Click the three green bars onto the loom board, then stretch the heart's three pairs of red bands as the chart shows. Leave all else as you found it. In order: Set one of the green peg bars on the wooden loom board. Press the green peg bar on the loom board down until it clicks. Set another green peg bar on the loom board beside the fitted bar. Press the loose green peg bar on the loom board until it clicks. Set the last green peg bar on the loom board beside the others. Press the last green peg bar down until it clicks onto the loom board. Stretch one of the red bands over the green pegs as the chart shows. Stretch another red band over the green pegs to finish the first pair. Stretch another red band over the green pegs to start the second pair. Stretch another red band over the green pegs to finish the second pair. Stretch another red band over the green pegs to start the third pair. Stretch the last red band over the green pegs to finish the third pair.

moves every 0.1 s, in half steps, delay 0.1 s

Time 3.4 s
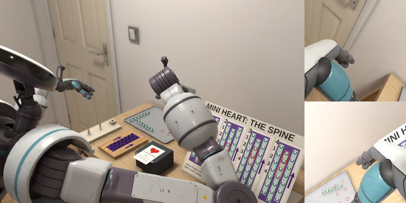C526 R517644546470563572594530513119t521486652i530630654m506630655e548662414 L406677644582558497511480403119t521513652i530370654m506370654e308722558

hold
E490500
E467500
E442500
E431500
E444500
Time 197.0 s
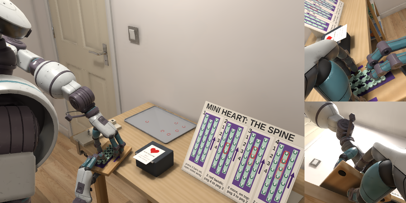C526 R436704522547502588501400502031t522538653i530590654m506590654e408703363 L443697535499600506409496542066t521485653i530399654m506399655e331601603

Lt500492500i500508500m500508500
Lt500490500i500510500m500510500
Lt500489500i500511500m500511500
Lt500490500i500511500m500511500
Lt500491500i500499500m500506500
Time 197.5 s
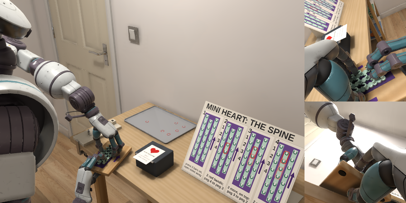C526 R435704522547502588501400502031t522538653i530590654m506590654e408703363 L443697535499600506409496542041t521473654i530411655m506411655e331601603

Lt500499499i500501499m500500499
Lt500496498i500503499m500500498
Lt501496498i500506499m500502498
Lt501492498i500507499m500505499
Lt500493499
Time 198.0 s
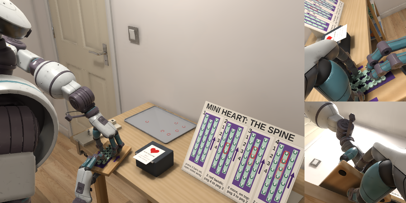C526 R436704522547502588501400502031t522538653i530590654m506590654e408703363 L443697535499600506409496542039t521472653i530412654m506412654e331601603

Lt500492499
Lt500491499i500506499
Lm500504499
Lt501490498i500507499m500505499
Lt501489498i500508499
Rt501525491 Lt501488498
Lt501487497i500508498m500506498
Lt501486497i500509498
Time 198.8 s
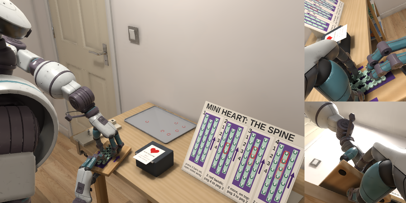C526 R436704522547502588501400502031t523538653i530590654m506589654e408703363 L443697535499600505409497542037t521471653i530414654m506413655e331601603

Lt501485497
Lt501484497i500509498m500506498
Lm500507498
Rt500526491
hold
hold
hold
hold
hold
hold
hold
hold
hold
hold
hold
Rt499525491
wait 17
R500500500500500500500
hold
hold
hold
hold
Rt499513496i500493498m500495498
Rt499500500i500499500m500499500
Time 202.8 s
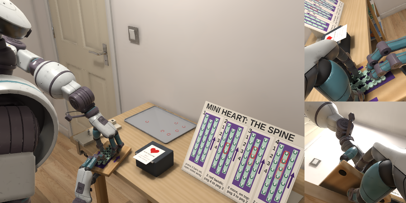C526 R436704522547503588502400502031t522538653i530589654m506589654e408703363 L443697535499600505409497542035t521470653i530415654m506413655e331601603

Rt500499500i500501500m500501500
hold
Rt500501500i500501500m500502500
Rt500501499i500502500m500502500
Rt500497499i500505500m500505500
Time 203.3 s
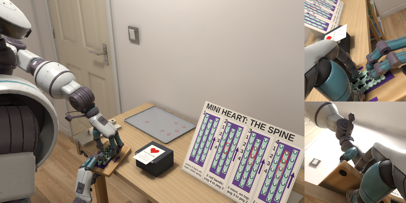C526 R436704522547502588502400502036t522534653i530591654m506590654e408703363 L443697536499600505410496542034t521470653i530416654m506414655e331601603

Rt500487499i500511500m500508500
Rt500480500i500512501m500511501
Rt499481501i500512501m500512501
Ri500508500m500509500
Ri500503500m500504500
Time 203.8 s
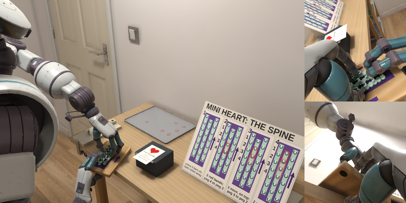C526 R436704522547502588501400502067t522516653i530605655m506603655e408703363 L443697535499600505409496542034t521470653i530416654m506414655e331601603

Rt500499500
Ri500498500m500498500
Ri500498500
Ri500497500m500498500
Ri500497500
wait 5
R496498492
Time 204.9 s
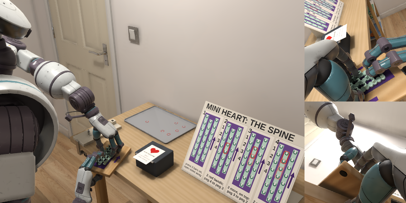C526 R436704522547502588501400502072t521512653i530604655m506605655e408703363 L443697535499600505409497542034t521470653i530416654m506414655e331601603

R489494477501500498500
R483492464
R480490461
R477494456
R473496449 L500498500m500507498
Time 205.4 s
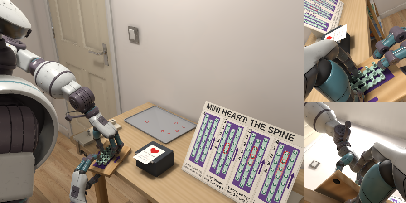C526 R432702514547502588501400502072t521512653i530604655m506605655e406701356 L443697535499600505409497542034t521470653i530416654m506414655e331601603

R471498448
R475498455e505482461
R484498471e517490476
R494500487e512496489
hold
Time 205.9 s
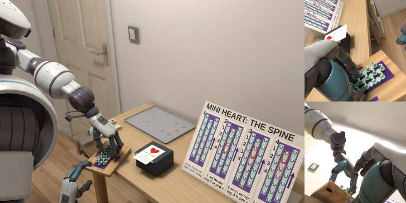C526 R426702503547502588501400502072t521512653i530604655m506605655e406696346 L443697535499600506409496542034t522470653i530416654m506414655e331601603

hold
Lt500485497
hold
hold
Lt500485496
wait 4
R502492501491498495500 L500492506492504493500
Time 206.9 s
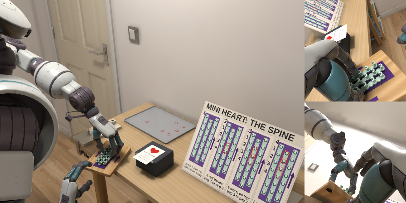C526 R426701503547502588501400501072t521512653i530604655m506605655e406696345 L443697535499600505409497542034t521470653i530416654m506414655e331601603

R502484501483496488500 L503488516486508487500t500489498i500505500m500506498
R501478498476492483500 L514488528487514489500t500487497i499507499m501507497
R503476499472492482500 L526492536492518493500t500486496
R506474502471492479500 L538496545497522497500t500483497i500509498m500509498
R503474503471492479500 L541498548500524500500m500508498
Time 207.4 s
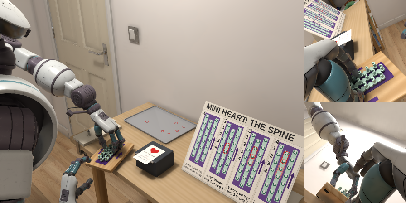C526 R426698503544512589489402518072t521512653i530604655m506605655e410693339 L446695540506600496414507551034t521470653i529416655m506414654e327598602

R503476503471492479500 L539498547500524500500t500484497e543490511
R501476503471490479500 L538498545500524500500t500483496e545496509
R501478503471490479500 L534498541500522500500e540504507
R504478506470492481500 L532500536500520500500e534506505
R504480508470492481500 L521506526500514500500
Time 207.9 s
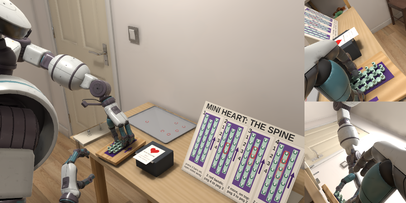C526 R426692504541528587468415542072t521512653i530604655m506605655e413689332 L457695553505600495428507569033t521470653i530417655m507415654e338597605

R503480510471490479500 L511508512
R504480514471490479500 L501514503
R507478517470492481500 L500510500
R509478524470492481500 L498506499
R509480529470492481500e512538563
